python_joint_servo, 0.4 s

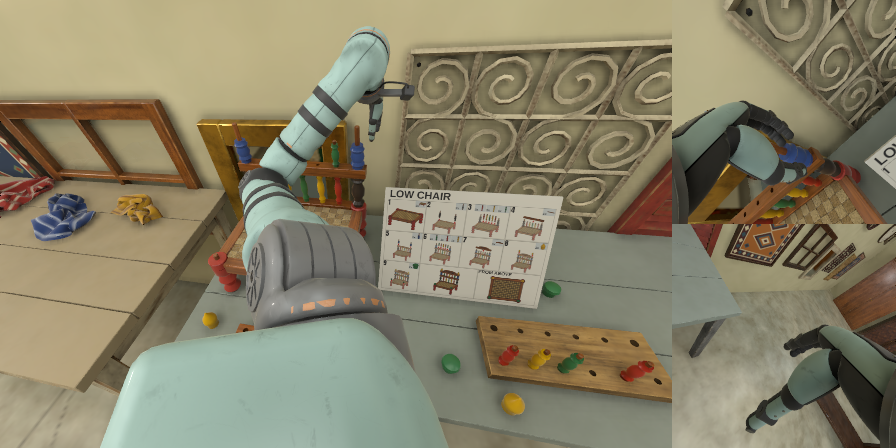R joints 58 -4 22 107 60 -164 63, 534 -212 398, -1 0 -100, 100 0 -1, 81, tips 13 -10 103, 18 89 104, 3 90 105. L joints -25 64 68 110 96 -137 92, 202 681 417, -2 3 -100, -34 -94 -2, 32, tips 12 -17 105, 20 -61 105, 6 -62 105. Torso joints 297. Base. Head 81 43. Camera 42 84 711, 6 72 -69, 99 -15 -7
right.servo_j([1.007, -0.069, 0.377, 1.869, 1.044, -2.860, 1.103])
right.gripper.move(0.081)
right.move_thumb(0.013, -0.010, 0.103)
right.move_index(0.018, 0.089, 0.104)
right.move_middle(0.003, 0.090, 0.105)
left.servo_j([-0.428, 1.121, 1.178, 1.919, 1.678, -2.388, 1.613])
left.gripper.move(0.032)
left.move_thumb(0.012, -0.017, 0.105)
left.move_index(0.020, -0.061, 0.105)
left.move_middle(0.006, -0.062, 0.105)
torso.move(0.297)
base.move(0.000, 0.000, 0.000)
head.move(1.417, 0.751)

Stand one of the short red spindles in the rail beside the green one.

right.servo_j([1.002, -0.065, 0.373, 1.869, 1.045, -2.854, 1.102])
left.servo_j([-0.353, 1.107, 0.935, 2.095, 1.640, -2.286, 1.674])
left.move_index(0.020, -0.062, 0.105)
torso.move(0.299)
